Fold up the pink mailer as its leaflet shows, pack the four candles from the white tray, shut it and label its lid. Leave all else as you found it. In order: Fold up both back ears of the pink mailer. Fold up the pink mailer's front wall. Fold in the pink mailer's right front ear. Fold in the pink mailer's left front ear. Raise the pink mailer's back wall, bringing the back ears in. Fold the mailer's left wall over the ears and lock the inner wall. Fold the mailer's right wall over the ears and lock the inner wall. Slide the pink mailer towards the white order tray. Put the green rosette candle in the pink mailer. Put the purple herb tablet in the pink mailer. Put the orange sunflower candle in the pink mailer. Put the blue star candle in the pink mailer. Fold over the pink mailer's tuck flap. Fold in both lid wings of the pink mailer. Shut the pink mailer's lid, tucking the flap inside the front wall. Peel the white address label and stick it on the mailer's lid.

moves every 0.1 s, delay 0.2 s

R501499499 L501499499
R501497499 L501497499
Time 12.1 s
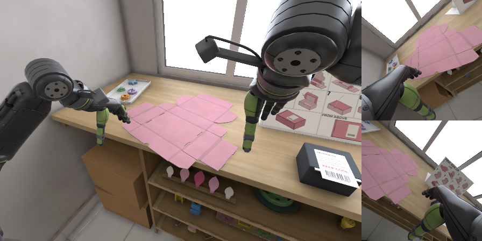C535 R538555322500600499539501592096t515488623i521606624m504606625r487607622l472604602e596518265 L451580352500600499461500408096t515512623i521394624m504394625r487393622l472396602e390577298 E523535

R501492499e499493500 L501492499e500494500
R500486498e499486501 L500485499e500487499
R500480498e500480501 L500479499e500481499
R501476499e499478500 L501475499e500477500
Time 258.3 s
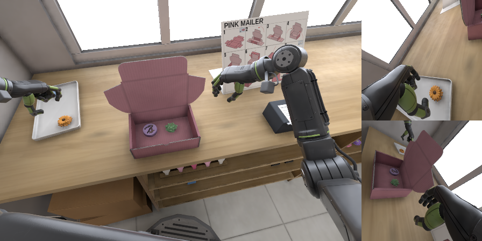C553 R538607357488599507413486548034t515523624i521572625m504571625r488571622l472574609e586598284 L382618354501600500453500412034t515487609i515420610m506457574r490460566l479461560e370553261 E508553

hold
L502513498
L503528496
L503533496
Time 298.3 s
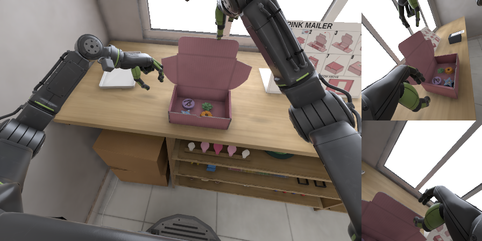C553 R530561383505594534513466593040t515519624i523574625m506575625r490540566l479539560e572568304 L476603371537593496422528444040t515480624i524426625m506425625r490460566l479461559e404587299 E508553

L499497509494486492500t500503501
L499497509494486492500
L499498508493486492500
L499497508493485492500
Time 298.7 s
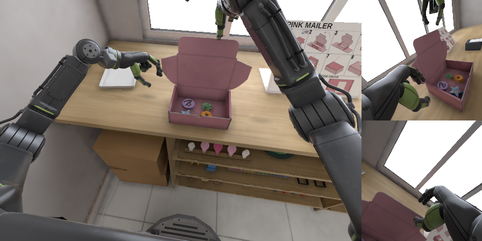C553 R530561383505594534513466593040t515519624i523574625m506575625r490540566l479539560e572568304 L476602376549587496440530426042t515482624i524425625m506425625r490460566l479461560e404589297 E508553

L499497508494485493500
L499498508494486493500
L499498509493486492500
L499497509493486492500
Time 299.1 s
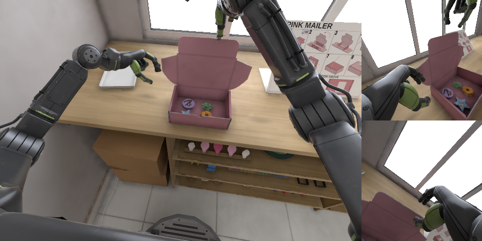C553 R530561383505594534513466593040t515519624i523574625m506575625r490540566l479539560e572568304 L476601380560580499462527412042t515481624i524425625m506424625r490460566l479461560e403591296 E508553

L499498508493486492500
L500498508494486492500
L500497508494486492500e501501499
L499497508493486492500
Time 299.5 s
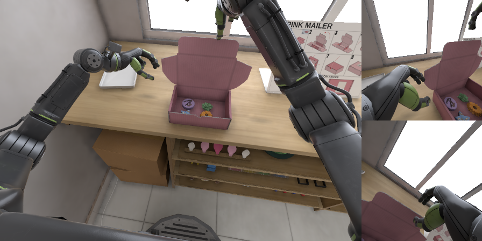C553 R530561383505594534513466593040t515519624i523574625m506575625r490540566l479539560e572568304 L475601385569572504485521403042t515481624i524425625m506424625r490460566l479461560e404592295 E508553

L499497508493485492500
L500498507493485492500
L500497507493486492500
L500497508493486492500
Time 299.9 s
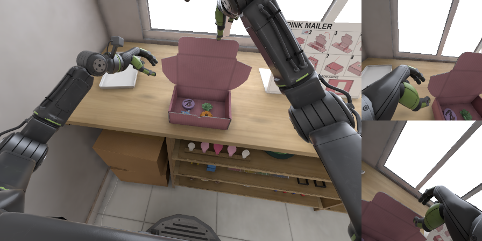C553 R530562383505594534513466593040t515519624i523574625m506575625r490540566l479539560e572569303 L475600389576564513508511401042t515481624i524425625m506424625r490460566l479461560e405594294 E508553

L500498507494487493500
L500498504496492496500
hold
L500498499500499500500
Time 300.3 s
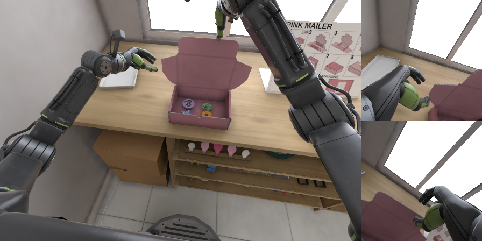C553 R530562383505594534513466593040t515519624i523574625m506575625r490540566l479539560e572569303 L475599393579558521526500403042t515481624i524425625m506424625r490460566l479461560e408596295 E508553

hold
hold
R501508501t500505500i500495500m500495500 L509502498500502500500t500494500i500504500m500504500
R502518503499500500500 L516505498500503500500
